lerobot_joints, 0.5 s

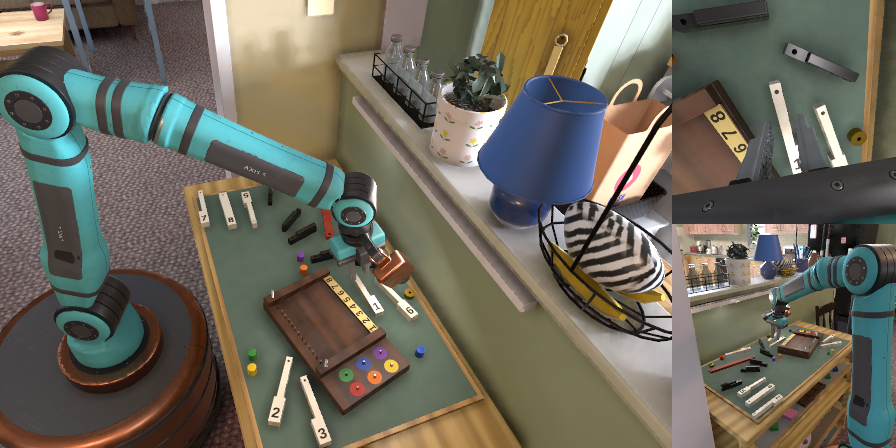R joints -16 5 109 4 59 61, 679 188 64, 10 9 -99, 72 68 14, 23. Camera 805 -502 863, -19 70 -68, 95 31 5
{"j1.pos": -15.8, "j2.pos": 5.0, "j3.pos": 109.2, "j4.pos": 3.9, "j5.pos": 58.6, "j6.pos": 60.8, "grip.pos": 21}

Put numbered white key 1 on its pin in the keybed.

{"j1.pos": -16.6, "j2.pos": 7.9, "j3.pos": 105.7, "j4.pos": -0.2, "j5.pos": 66.2, "j6.pos": 63.6, "grip.pos": 21}
